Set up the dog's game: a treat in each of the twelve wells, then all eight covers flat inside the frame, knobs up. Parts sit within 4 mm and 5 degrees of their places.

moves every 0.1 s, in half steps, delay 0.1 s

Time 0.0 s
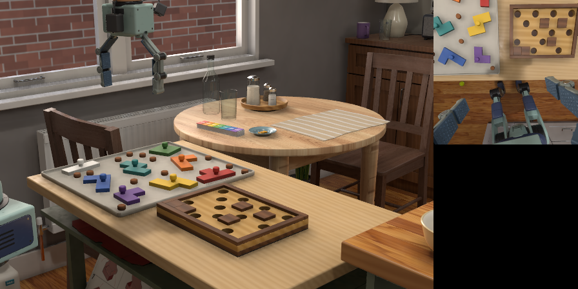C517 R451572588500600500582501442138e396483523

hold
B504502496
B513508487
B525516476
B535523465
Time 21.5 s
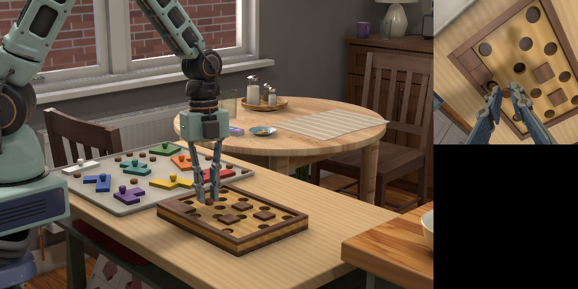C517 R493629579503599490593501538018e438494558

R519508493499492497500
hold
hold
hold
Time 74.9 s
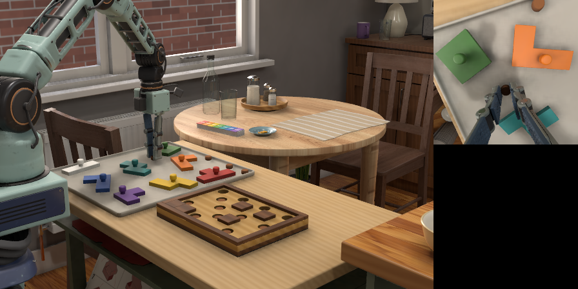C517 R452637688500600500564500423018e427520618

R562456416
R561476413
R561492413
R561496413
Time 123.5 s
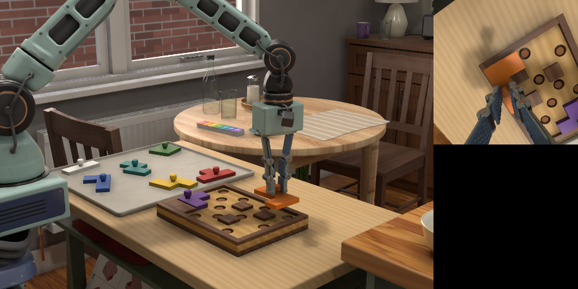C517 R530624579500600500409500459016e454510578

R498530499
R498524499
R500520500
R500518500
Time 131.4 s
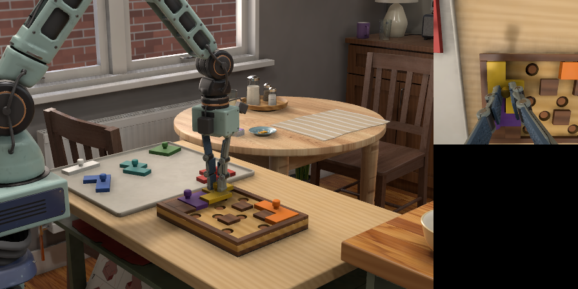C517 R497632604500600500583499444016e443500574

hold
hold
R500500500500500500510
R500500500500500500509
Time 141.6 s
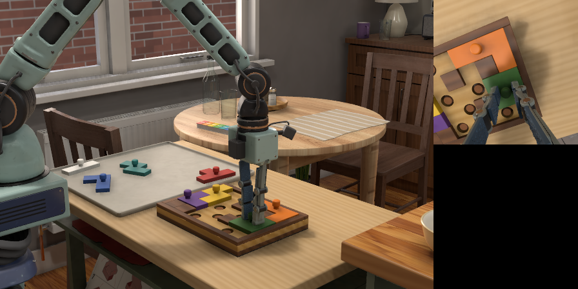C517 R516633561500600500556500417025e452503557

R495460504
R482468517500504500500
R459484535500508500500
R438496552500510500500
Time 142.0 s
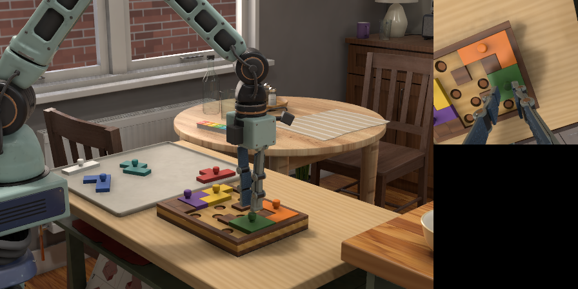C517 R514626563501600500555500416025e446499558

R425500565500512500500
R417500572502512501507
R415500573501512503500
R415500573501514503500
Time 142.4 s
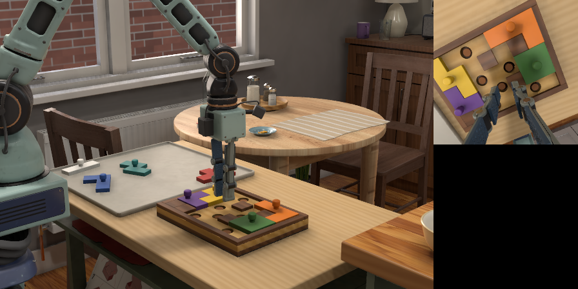C517 R499625576501600500548500412027e437493563

R417500572500514500500
R416500571500512500500
R416498571501512503500
R417500572501514503500
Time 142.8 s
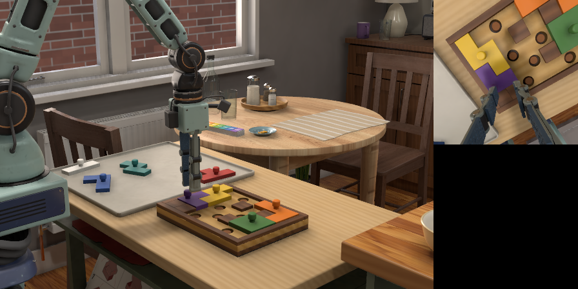C517 R480625592501600500539499408032e426489569

R416500574502514501500
R416500574502512501500
R416500571502512501500
R416500571502514501500
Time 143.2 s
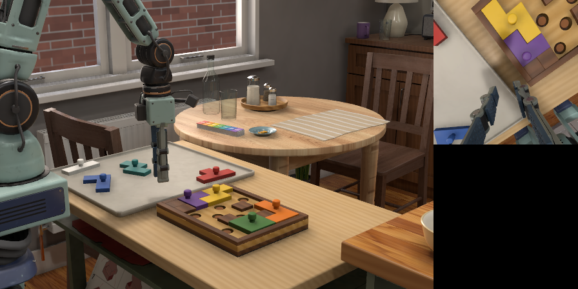C517 R462625608501600500529499404032e418487573

R417500572502514501500
R416500574501514503500
R416504574501514503500
R417514572502512501500
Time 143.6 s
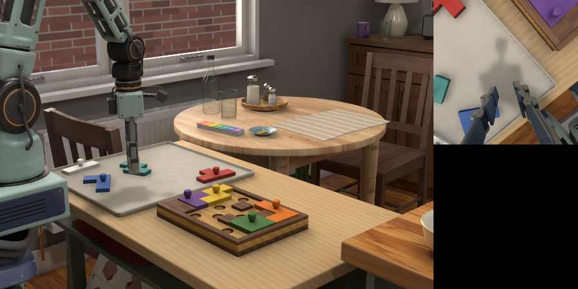C517 R443625623500600499519499402032e412487578

R420528569502512501500
R432534558502512501500
R453530541502508501500
R475518522
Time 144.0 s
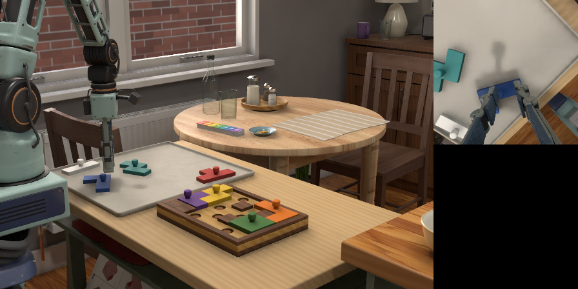C517 R426630638500600499510499400032e409490588

R492506509
hold
R500500500
hold
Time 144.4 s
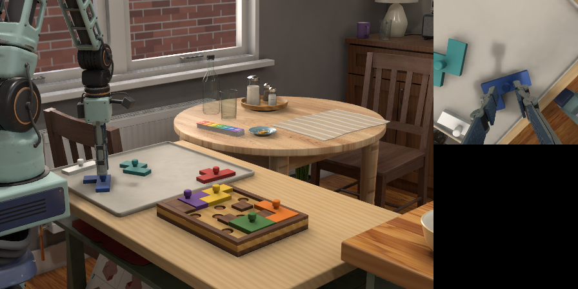C517 R423632641500600500508500400032e408491591

R500506500
R501516498499502502500
R501524498
R500526500
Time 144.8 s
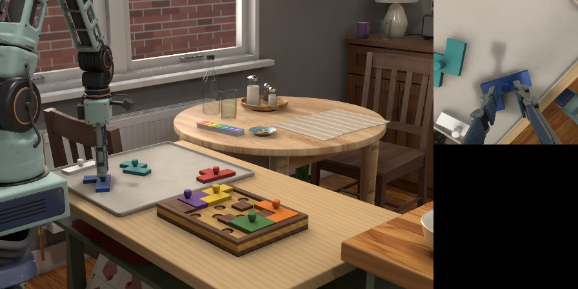C517 R423634641499600500508500400032e409492593

R500520500
R500510500
R500504500502500501481
hold
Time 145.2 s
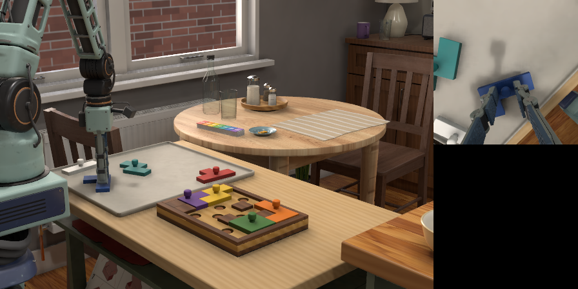C517 R423638641499600499508499400032e410494596

hold
hold
hold
hold
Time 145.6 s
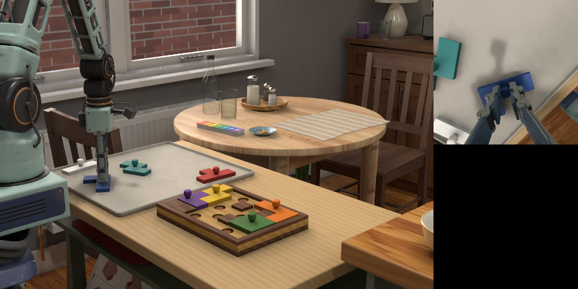C517 R423639641499600500508500400016e411494596

R506492494500494500495
R517480485500484500500
R535464470500470500500
R555446455500452500500
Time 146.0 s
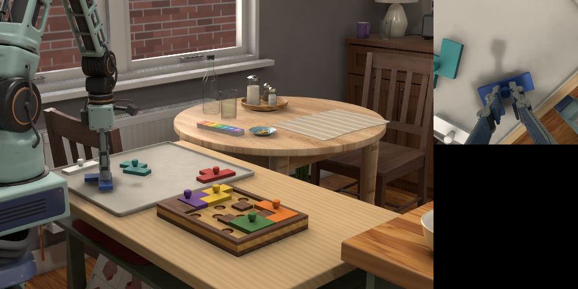C517 R425636639499600500516500401016e411493593

R566438441500442500500
R571442437498436499500
R573460438498434499500
R573480438498434499500
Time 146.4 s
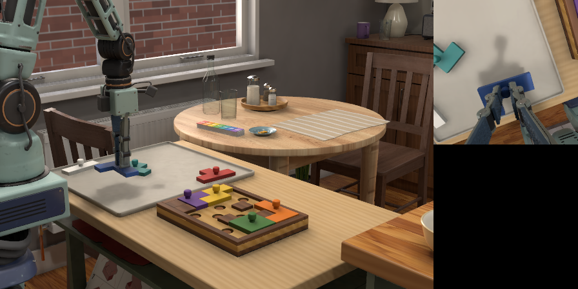C517 R440623626499600500557501418016e412487577

R573494438498434499500
R573498438498434499500
R574498437498434499500
R573500436498434499500
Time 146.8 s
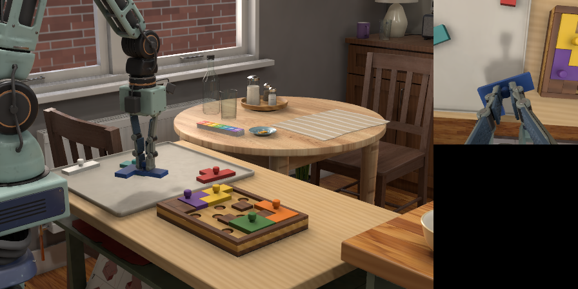C517 R456621613499600500589501455016e416486570

R573500438498434499500
R573500438498434499500
R573500438498434499500
R574500437501434498500
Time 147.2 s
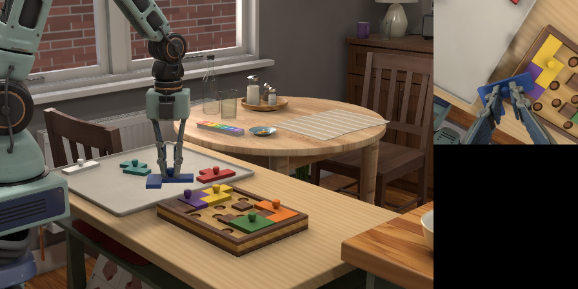C517 R472621599499600500600501503016e422487566

R571502437501434498500
R569506441498436499500
R557510452498446499500
R542514466498462499500
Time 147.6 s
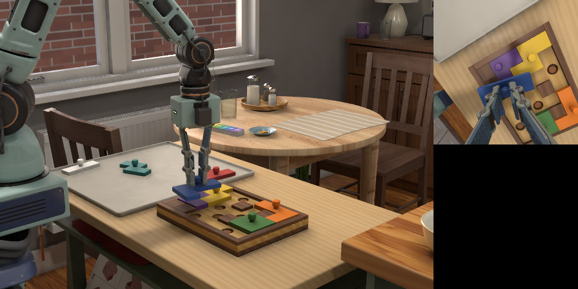C517 R487622586499600500588501548016e430490560

R523512480499478497500
hold
R501500498
hold
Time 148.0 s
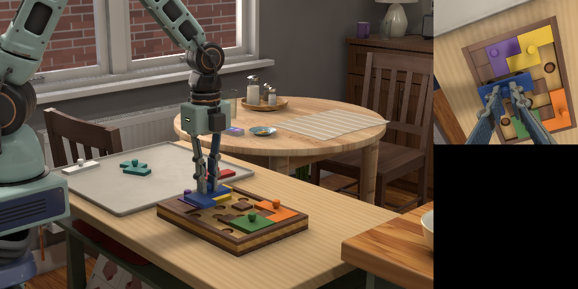C517 R492624582500600500580500560016e435492557

hold
R500516500
R499528502
R499530502
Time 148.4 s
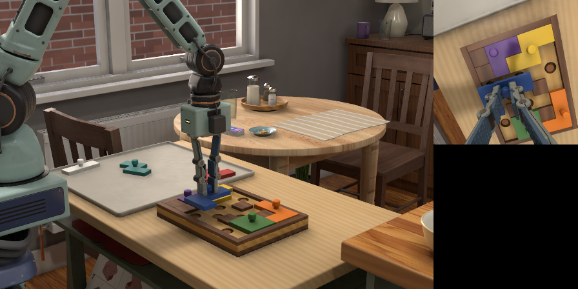C517 R492627582500600500580500560016e436492558

R500522500
R500518500
R500518500
R499514502
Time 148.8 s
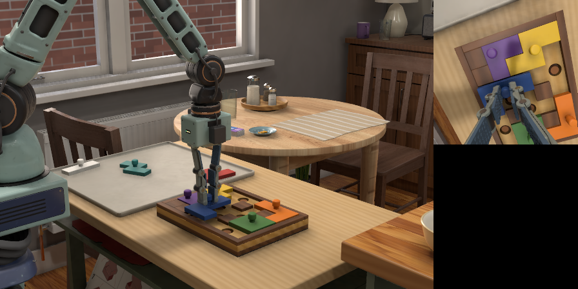C517 R492631582500600500580500560016e439494558

R497510501
R498506499
hold
hold
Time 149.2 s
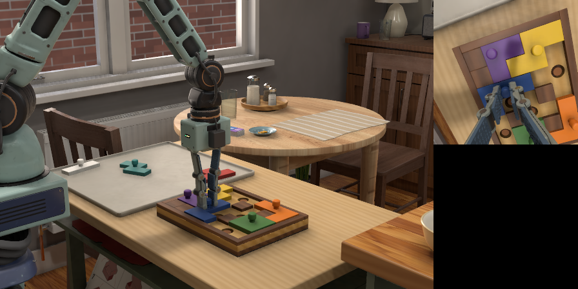C517 R492634582500600500580500560016e441495559

hold
R500500500500500500510
R500500500500500500509
hold
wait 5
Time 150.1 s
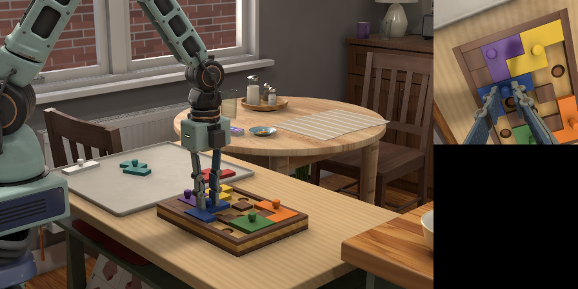C517 R492634582500600500580500560025e441495559

R500492500
R500480500
R498468503
R490460510
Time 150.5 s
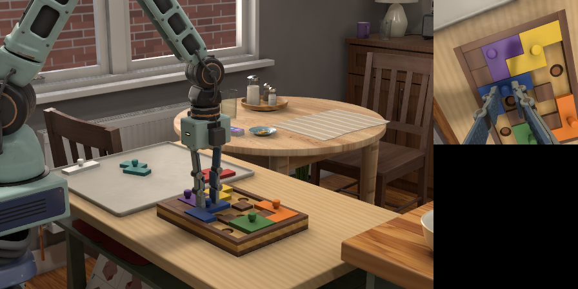C517 R492631582500600500580500560025e440494559

R475466526500502500500
R454484546
R440496561500504500500
R432500568500506500500
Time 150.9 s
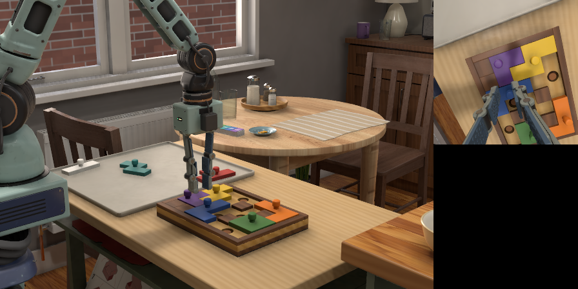C517 R486625588501600500581500559025e432491560

R429500570501506503507
R426500573501504503500
R429500573500504500500
R428500574500504500500
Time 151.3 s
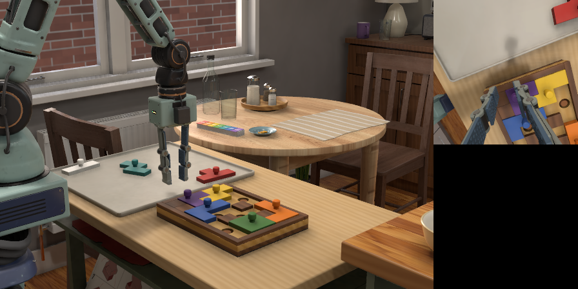C517 R471625603500600499583500556032e426489566

R428500574502504501500
R429500573502506501500
R427500572502506501500
R426500573502504501500
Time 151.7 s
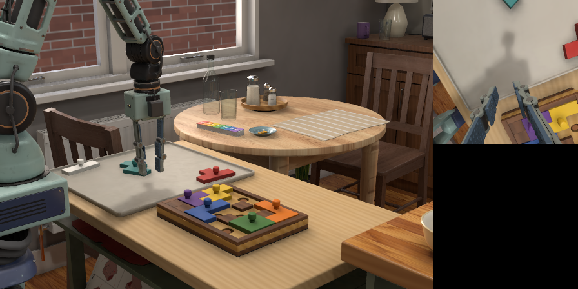C517 R455625619501600499585500553032e422488572

R429500573502504501500
R428500574502504501500
R429502573501504503500
R429502573501506503500
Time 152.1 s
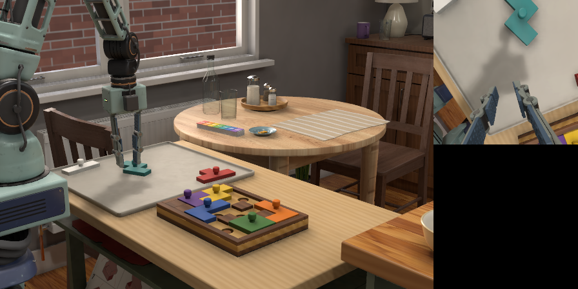C517 R439625635501600499587500550032e419490580

R428500574502506501500
R426500573502504501500
R426500573502504501500
R429504573500504500500
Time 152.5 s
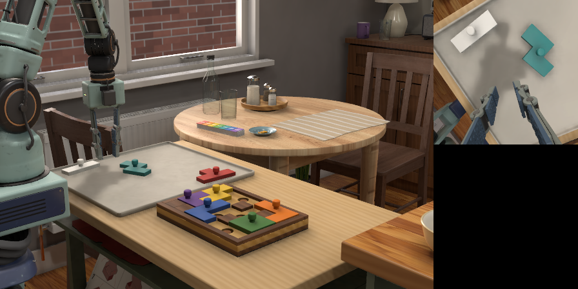C517 R423625651500600499589500546032e416493590

R430514571502504501500
R431528569502506501500
R444534558
R459530542
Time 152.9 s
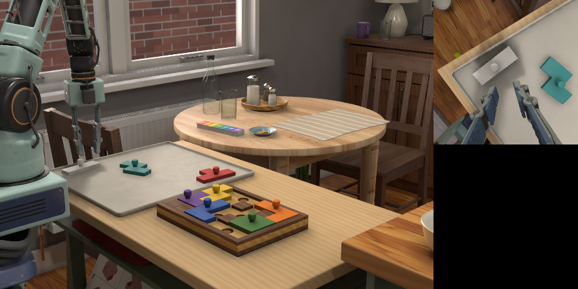C517 R407628667500600499590501543032e413499603

R478518521503502499500
R492506509
hold
R500500500
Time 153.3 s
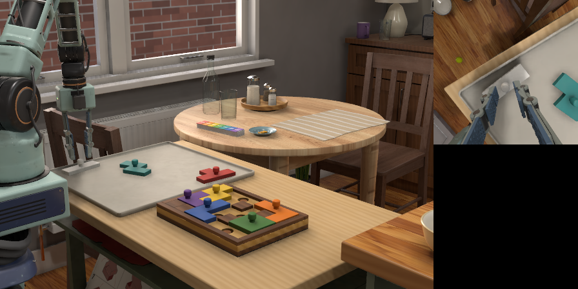C517 R401632673500600499591500541032e410503609

hold
hold
R500512500
R498522499
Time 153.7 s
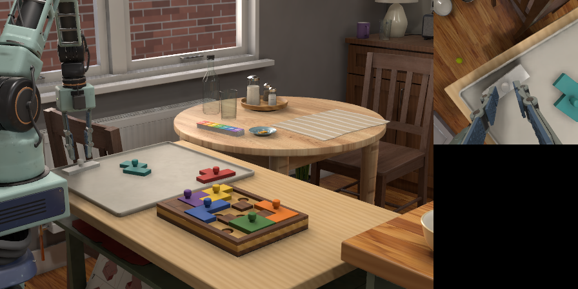C517 R401633673500600500591500541032e410503609

R499526497499500502500
R500520500
R502514501
R500508500500500500481
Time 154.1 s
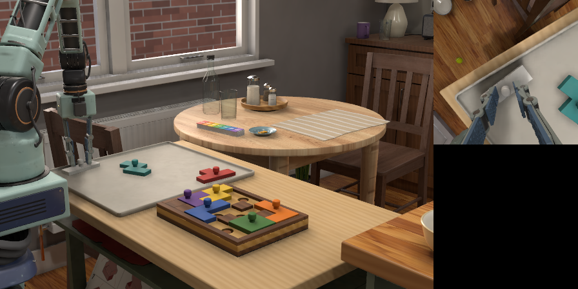C517 R401638673499600500591501541032e411505611

hold
hold
hold
hold
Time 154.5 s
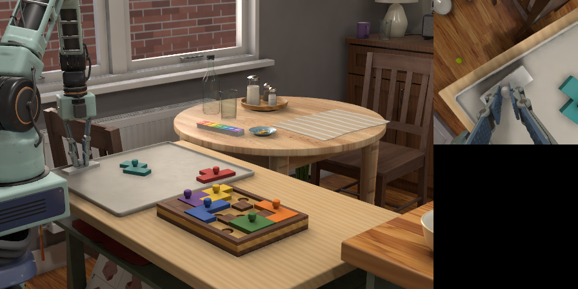C517 R401638673499600500591501541016e411506612

hold
R501498498500500500495
R511486488500504500500
R523472472500510500500
R542454451500520500500
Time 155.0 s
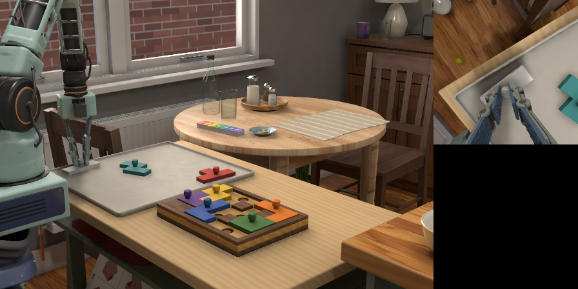C517 R402637672500600500591501540016e411505611

R556440434498528499500
R565440426498532499500
R567450422498532499500
R568468421497534501500
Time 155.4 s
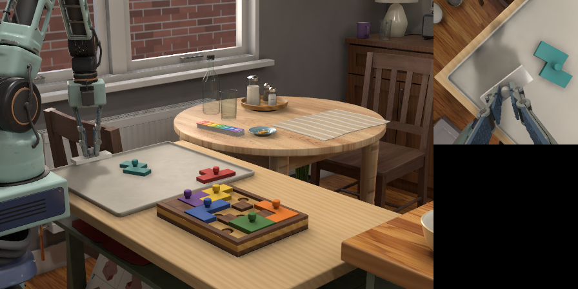C517 R414626659500600500597500522016e412494595

R568486421497534501500
R568498421497532501500
R567500422498532499500
R568500421498534499500
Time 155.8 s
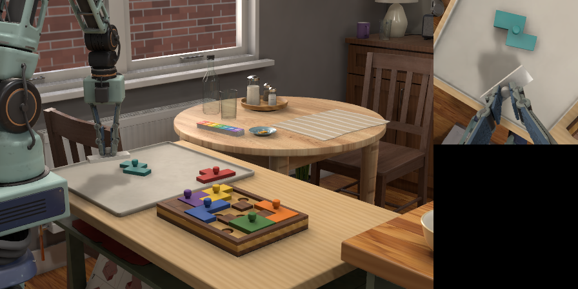C517 R428621641499600500600501498016e412489582

R567500422500532500500
R567500422500532500500
R568500421498534499500
R567500422498534499500
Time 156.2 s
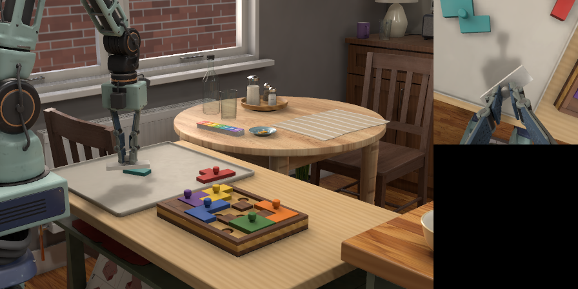C517 R443621624499600501596501473016e412486574

R567500422498532499500
R567500422498532499500
R567500419498532499500
R565500421498532499500
